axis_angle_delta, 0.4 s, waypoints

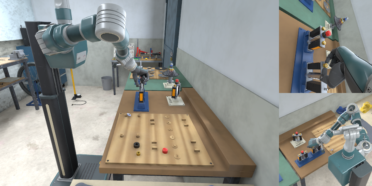R 457 36 107, 30 -18 -94, 52 85 0, 7, tips 18 31 106, 18 63 108, 7 44 74, -10 40 66, -22 39 59. Base. Camera 498 -869 440, -6 92 -38, 100 7 1

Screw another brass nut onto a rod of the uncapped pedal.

position: 0.1 0.0 -0.1; rotation: 0.02 0.02 -1.00 4.5; gripper: 0.0; thumb: -0.1 0.5 0.1; index: 0.0 -0.5 0.0; middle: 0.0 -0.1 -0.1; ring: 0.0 0.0 0.0; little: 0.0 0.0 0.0
base: 0.0 0.0 0.0
